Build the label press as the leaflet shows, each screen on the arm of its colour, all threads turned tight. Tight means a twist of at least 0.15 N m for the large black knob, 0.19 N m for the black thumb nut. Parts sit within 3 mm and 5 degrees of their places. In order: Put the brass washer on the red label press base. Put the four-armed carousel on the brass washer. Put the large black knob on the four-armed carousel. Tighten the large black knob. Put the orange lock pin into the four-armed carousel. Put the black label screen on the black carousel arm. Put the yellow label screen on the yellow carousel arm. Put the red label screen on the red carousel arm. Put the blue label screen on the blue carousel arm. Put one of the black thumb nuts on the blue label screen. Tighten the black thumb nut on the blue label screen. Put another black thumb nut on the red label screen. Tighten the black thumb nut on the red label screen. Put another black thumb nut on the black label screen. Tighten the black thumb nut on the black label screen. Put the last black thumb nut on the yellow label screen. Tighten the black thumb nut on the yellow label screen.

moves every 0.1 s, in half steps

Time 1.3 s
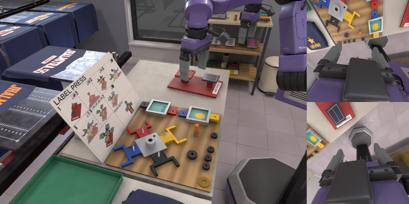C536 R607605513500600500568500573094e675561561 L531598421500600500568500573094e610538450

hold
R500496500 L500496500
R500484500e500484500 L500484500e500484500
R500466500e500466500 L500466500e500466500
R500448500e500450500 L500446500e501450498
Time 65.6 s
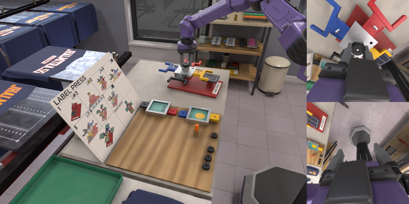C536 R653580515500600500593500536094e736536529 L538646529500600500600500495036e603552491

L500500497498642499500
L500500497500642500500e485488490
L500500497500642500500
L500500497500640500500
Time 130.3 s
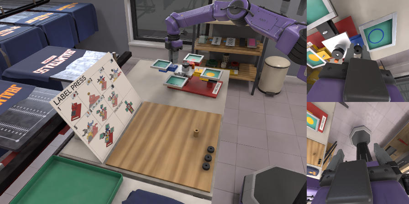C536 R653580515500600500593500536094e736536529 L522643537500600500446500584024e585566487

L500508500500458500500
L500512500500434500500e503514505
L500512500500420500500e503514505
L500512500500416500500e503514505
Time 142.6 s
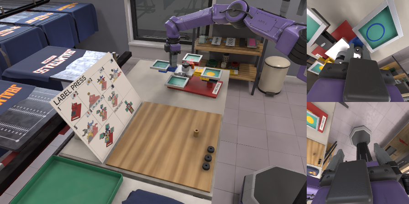C536 R653580515500600500593500536094e736536529 L521648536500600500480500598024e585568487

L501498498500648500500e496496499
L501498498500650500500
L501498498500650500500
L501498498500650500500
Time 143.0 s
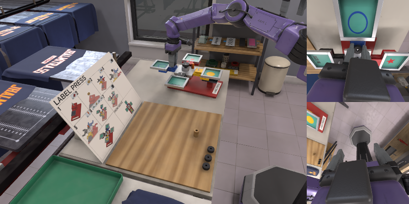C536 R653580515500600500593500536094e736536529 L521648536499600500563500578024e584567486

L501498498500648500500
L501498498500648500500e491496495
L501498498500648500500
L501498498500650500500
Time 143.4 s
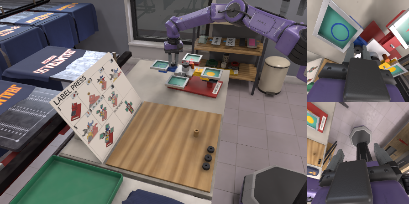C536 R653580515500600500593500536094e736536529 L521648536499600500600501501024e583566485

L498498499500650500500
L498498499498648499500e492502493
L498498499500648500500
L498498499500648500500
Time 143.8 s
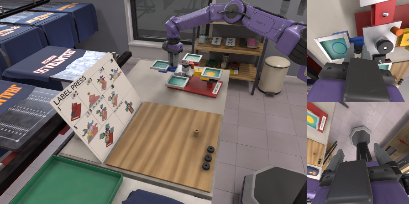C536 R654580515500600500593500536094e736536529 L522648536500600500564500423024e581566484

L498498499500650500500
L498498499500646500500
L498498499500626500500
L498498499500600500500
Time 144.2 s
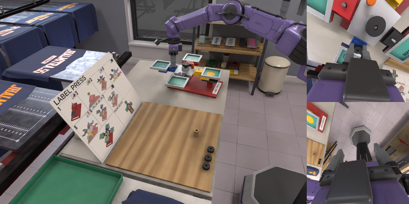C536 R654580515500600500593500536094e736536529 L522648536500600500488500401024e579565482

L500498500500562500500
hold
hold
hold
hold
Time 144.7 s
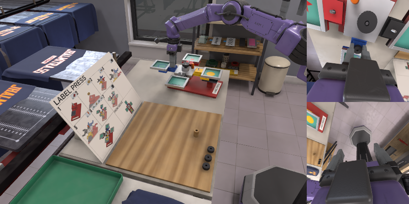C536 R653580515500600500593500536094e736536529 L522648536500600500468500405024e578564481

L498498499500474500510
L498498499500442500500
L498498499500402500500e509504511
L500500500500376500500
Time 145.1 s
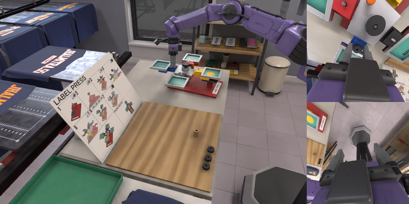C536 R653580515500600500593500536094e736536529 L521648536500600500505500400034e579564482

L502500501500358500500
L502500501500352500500
L502500501500350500500
L500500500498352499500
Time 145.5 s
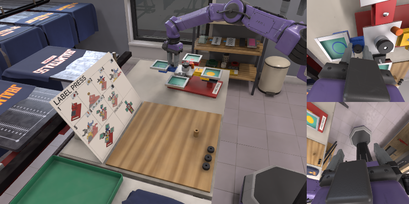C536 R653580515500600500593500536094e736536529 L521648536500600500580500439034e581565484

L500500500498352499500e512510508
L500500500500352500500
L503500500500350500500
L502500501500350500500
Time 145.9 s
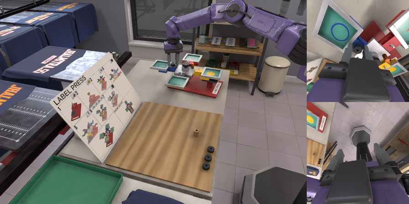C536 R653580515500600500593500536094e736536529 L521648536500600500597500523034e583566485

L501500498500350500500
L498500499500352500500
L500500500500352500500e509508508
L500500500500352500500
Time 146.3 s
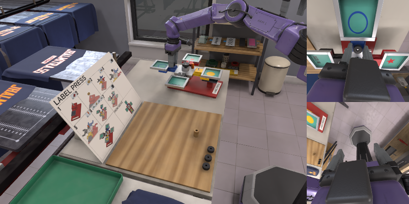C536 R653580515500600500593500536094e736536529 L521648536500600500544500590034e584567486

L500500500500350500500
L500498500500350500500
L500498500500350500500
L500500500501352498500e509506505
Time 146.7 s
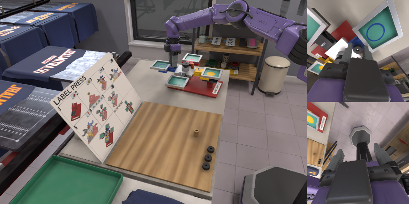C536 R653580515500600500593500536094e736536529 L521648536500600500458500591034e585568487

L500500500500352500500
L500500500500354500500
L500500500500372500500
L500500500500402500500
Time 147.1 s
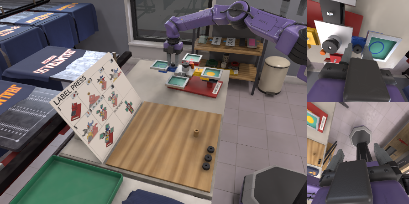C536 R653580515500600500593500536094e736536529 L521648536500600500405500531034e586569488

L500500500500464500500
L500500500500526500465
L500500500500584500500
L500498500500618500500e501498498
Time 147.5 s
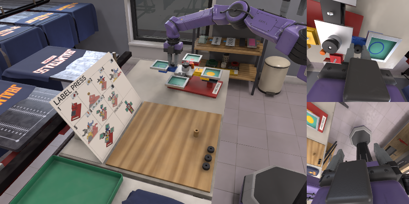C536 R654580515500600500593500536094e736536529 L521648536500600500411500546024e585569488

L500498500500636500500
L500498500500642500500
L500498500500644500500
L500498500500644500500
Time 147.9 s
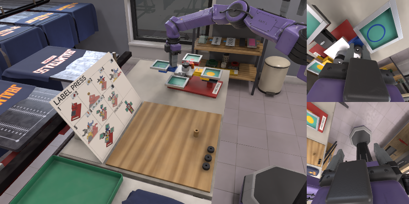C536 R653580515500600500593500536094e736536529 L521648536500600500474500597024e585568487

L500498500501644498500
L500498500501644498500e497496495
L500498500501644498500
L500498500500644500500
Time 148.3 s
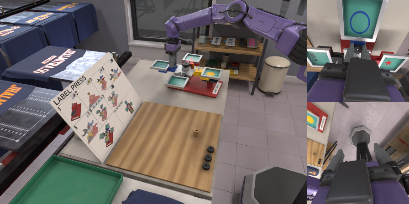C536 R653580515500600500593500536094e736536529 L521648536500600500556500583024e584568486

L500498500500644500500
L500498500501644498500
L500498500501644498500
L500498500501644498500e494496495
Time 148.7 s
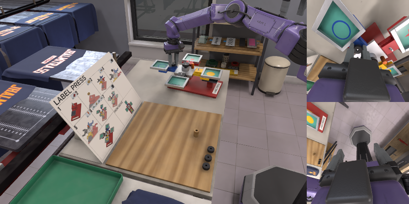C536 R654580515500600500593500536094e736536529 L521648536500600500599500512024e582567485

L500498500501644498500
L500498500500642500500
L500498500500642500500
L500498500500644500500
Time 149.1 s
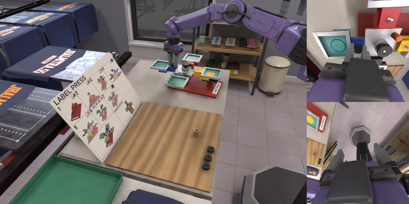C536 R654580515500600500593500536094e736536529 L521648536500600500575500434024e581566484

L498498499500644500500
L498498499500642500500e494496492
L498498499500630500500
L498498499500614500500
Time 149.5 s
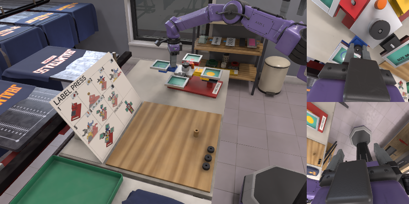C536 R654580515500600500593500536094e736536529 L521648536500600500503500400024e580565483

L498498499500590500500
L498498499500572500500
L498498499500554500500
L498498499500540500500
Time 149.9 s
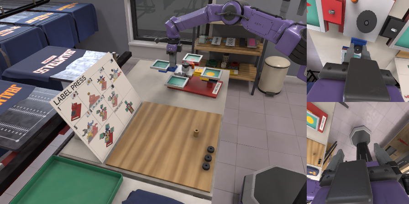C536 R654580515500600500593500536094e736536529 L522648537500600500462500407024e579565482

L500498497500524500500
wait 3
L500500497500500500500
hold
hold
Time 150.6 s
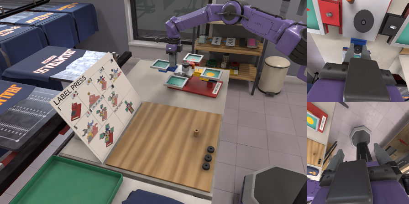C536 R653580515500600500593500536094e736536529 L522648537500600501456500410024e579564482

hold
L500500500
hold
hold
hold
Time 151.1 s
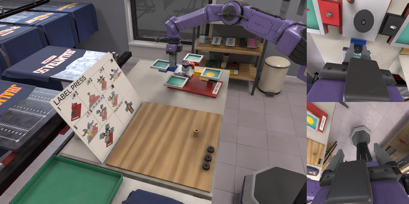C536 R653580515500600500593500536094e736536529 L522648537500600500456500410024e578565482

L500498497500500500512
hold
hold
L500500500
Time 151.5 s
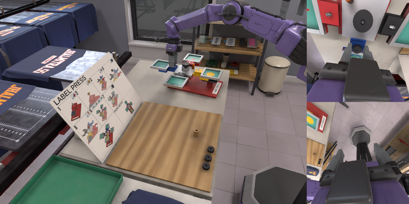C536 R653580515500600500593500536094e736536529 L522648537500600500456500410036e578565482

hold
L500492500
L500478497500502500500
L499454492500498500500
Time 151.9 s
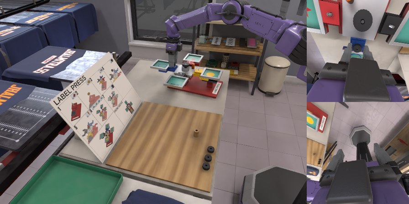C536 R653580515500600500593500536094e736536529 L522646536500600500456500410036e579564481

L502430483500492500504
L508428457500480500500
L516446417500468500500
L525478379500456500500e534384458
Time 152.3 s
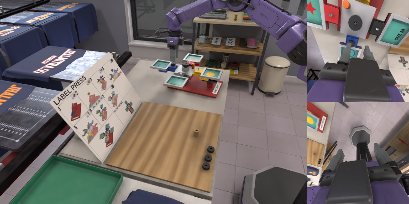C536 R653580516500600500593500536094e736536529 L523636528500600501467501405040e581551478

L529502356500448500500e536396455
L531518347498442499500e534416458
L531526347498438499500
L531528350498434499500
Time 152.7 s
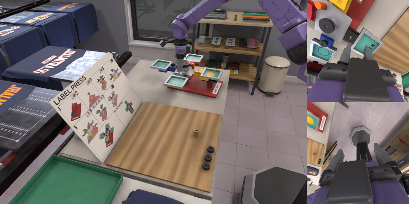C536 R654580515500600500593500536094e736536529 L528638502500600501501501400040e586534470

L530530352497430500500
L528528350497428500500e515464468
L528528350498426499500e509472471
L530526352498426499500
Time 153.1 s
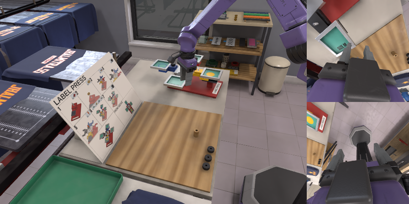C536 R654580515500600500593500536094e736536529 L533643477500600501543501410040e589527463

L530526352498426499500
L530526352498428499500
L530528352498428499500e480490456
L530528352497428500500
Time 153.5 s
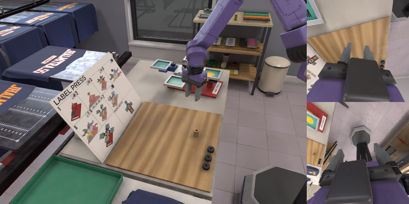C536 R653580515500600500593500536094e736536529 L538647455500600501573500432040e586524455

L530528352497428500500
L529526353499432502500
L530526352500436500500e460504426
L530528352500440500500
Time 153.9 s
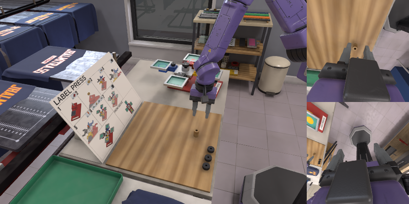C536 R654580515500600500593500536094e736536529 L544653426500600501596500472040e581523444

L530528349498442499500
L528532360497450500500
L525538379497458500500e463528423
L517544412497470500500e463534445
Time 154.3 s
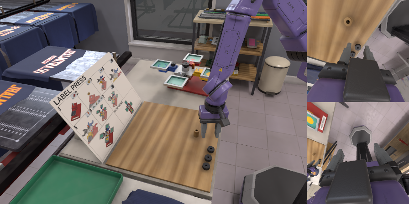C536 R654580515500600500593500536094e736536529 L549659403500600501600500501040e574526429

L510544448e466536466
L501536477499492502500e474528478
L500526494e485518487
L498514499e491510492
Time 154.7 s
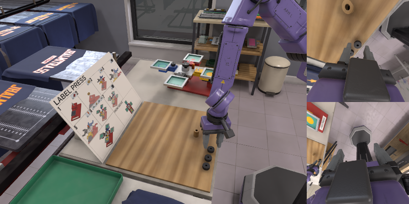C536 R653580515500600500593500536094e736536529 L550665399500600500600500507040e570531424

L500506500e495506496
L500502500e498502499
Le498502499
hold
hold
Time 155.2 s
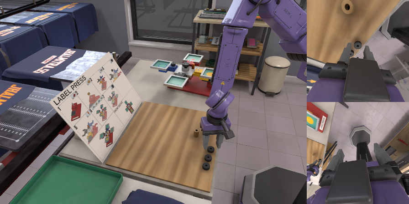C536 R653580515500600500593500536094e736536529 L550665399500600500600500507040e569532423

hold
L500512500
L502522501
L502530501
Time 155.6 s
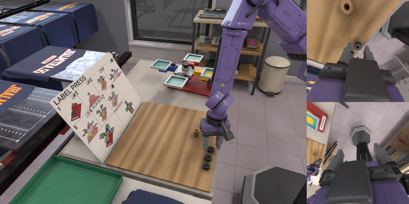C536 R654580515500600500593500536094e736536529 L550668399500600500600500507040e568533422

L500530500
L500522500
L500516500
hold
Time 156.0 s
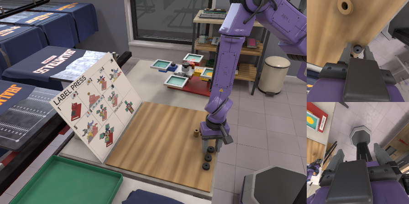C536 R653580515500600500593500536094e736536529 L550671399500600500600500506040e566536419

L500504500
hold
hold
L501500498500500500491
L501500498500500500460
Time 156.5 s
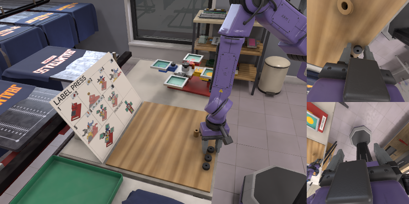C536 R653580515500600500593500536094e736536529 L549672399500600500600500506040e566537419

hold
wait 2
L501498498
L500486500
L500470503
